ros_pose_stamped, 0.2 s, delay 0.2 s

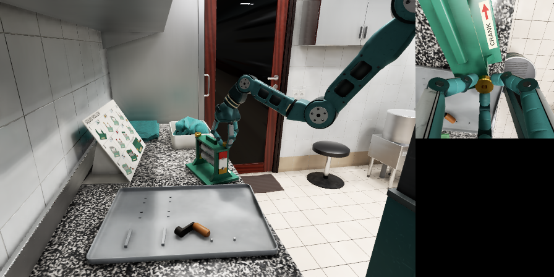R 420 364 1007, 0 0 -100, -48 -88 0, 23, tips 0 -20 151, 17 10 151, -17 10 151. Base. Camera -486 631 1358, 92 -19 -33, -20 -98 1
pose: {position: {x: 0.4195, y: 0.3643, z: 1.0075}, orientation: {x: -0.969, y: 0.246, z: -0.001, w: 0.002}}
gripper: {position: 0.0231}
thumb: {thumb_x: 0.0000, thumb_y: -0.0204, thumb_z: 0.1513}
index: {index_x: 0.0169, index_y: 0.0097, index_z: 0.1511}
middle: {middle_x: -0.0171, middle_y: 0.0099, middle_z: 0.1513}
base: {forward: 0.0000, left: 0.0000, turn_left: 0.000}

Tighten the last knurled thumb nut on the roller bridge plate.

pose: {position: {x: 0.4194, y: 0.3644, z: 1.0081}, orientation: {x: -0.971, y: 0.238, z: -0.002, w: -0.002}}
gripper: {position: 0.0237}
thumb: {thumb_x: 0.0000, thumb_y: -0.0217, thumb_z: 0.1514}
index: {index_x: 0.0180, index_y: 0.0098, index_z: 0.1512}
middle: {middle_x: -0.0182, middle_y: 0.0099, middle_z: 0.1514}
base: {forward: 0.0002, left: 0.0000, turn_left: 0.000}
